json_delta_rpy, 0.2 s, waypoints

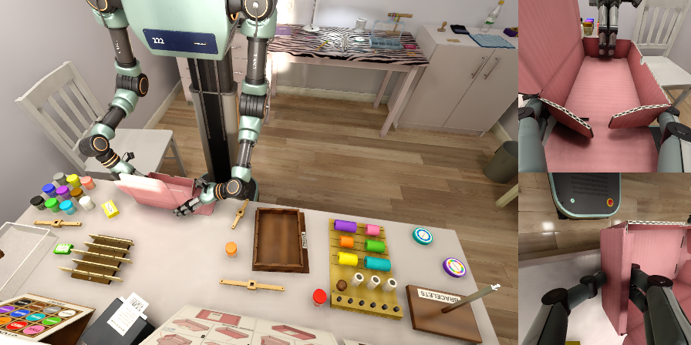R 359 -182 21, 0 43 -90, 1 90 43, 4, tips 0 -5 142, 12 16 147, -12 15 146. L 367 4 24, -4 -91 -41, -100 4 0, 126, tips 0 73 146, 12 -78 144, -12 -78 145. Base. Camera 905 373 817, -66 -10 -74, -16 99 1

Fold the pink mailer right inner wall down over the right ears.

{"right": {"position": {"x": -0.1, "y": 0.8, "z": 0.4}, "rotation": {"roll": 0.2, "pitch": 0.0, "yaw": 0.1}, "grip": 0.00, "thumb": {"thumb_x": 0.0, "thumb_y": 17.0, "thumb_z": -9.0}, "index": {"index_x": 0.0, "index_y": -14.0, "index_z": -5.7}, "middle": {"middle_x": 0.0, "middle_y": -13.1, "middle_z": -5.7}}, "left": {"position": {"x": 0.1, "y": -1.1, "z": -0.2}, "rotation": {"roll": 0.0, "pitch": -0.1, "yaw": 0.3}, "grip": 0.95, "thumb": {"thumb_x": 0.0, "thumb_y": -3.0, "thumb_z": 1.1}, "index": {"index_x": 0.0, "index_y": 2.3, "index_z": 1.1}, "middle": {"middle_x": 0.0, "middle_y": -0.9, "middle_z": -0.2}}}
